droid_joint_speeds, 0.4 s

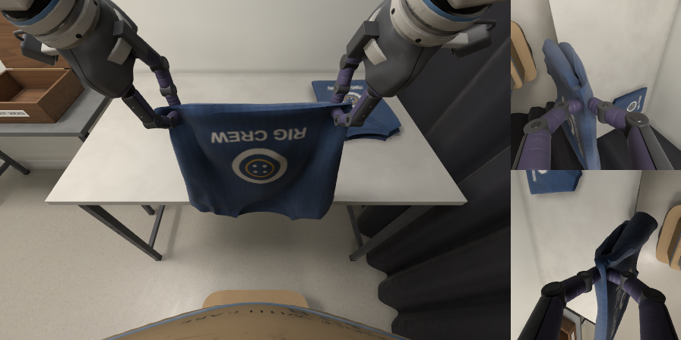R joints 148 20 -99 122 -71 21 14, 371 -124 373, 48 8 -87, -88 0 -48, 1, tips 0 0 144, 0 18 145. L joints 153 26 -109 125 -56 20 13, 372 123 371, 46 -21 -86, 88 0 47, 2, tips 0 -3 142, 0 -21 145. Torso joints 505. Base. Head 0 53. Camera 95 0 566, 60 0 -80, 0 -100 0

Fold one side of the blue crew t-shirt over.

[-0.16, -0.03, -0.02, 0.24, 0.05, -0.24, 0.24, 1.00, 0.000, 0.000, 0.000, 0.000, 0.000, 0.000, -0.16, -0.01, -0.02, 0.23, 0.04, -0.29, 0.14, 1.00, 0.000, 0.000, 0.000, 0.000, 0.000, 0.000, 0.000, 0.000, 0.000, 0.000, 0.00, 0.00]
